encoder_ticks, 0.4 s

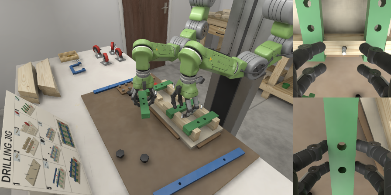R joints -19 7 53 50 126 140 -12, 541 -39 976, 1 0 -100, -92 40 -1, 31, tips 19 -23 146, 18 24 145, -18 23 145, -18 -24 145. L joints -12 -31 82 63 64 -152 -16, 432 119 996, -1 -1 -100, 3 100 -1, 48, tips 18 32 147, 18 -32 147, -18 -32 146, -18 32 146. Torso joints 792. Base. Camera 845 506 1481, -40 -68 -61, -86 52 -1
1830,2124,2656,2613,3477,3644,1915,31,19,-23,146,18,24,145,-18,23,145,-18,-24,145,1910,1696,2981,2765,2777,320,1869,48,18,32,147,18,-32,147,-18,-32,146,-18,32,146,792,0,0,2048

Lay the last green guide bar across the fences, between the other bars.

1788,1946,2801,2735,3278,3885,2073,16,19,6,131,18,-17,123,-18,-18,123,-18,17,124,2081,1802,2899,2724,2732,366,1639,47,18,32,147,18,-32,147,-18,-33,147,-18,32,147,794,0,0,2048
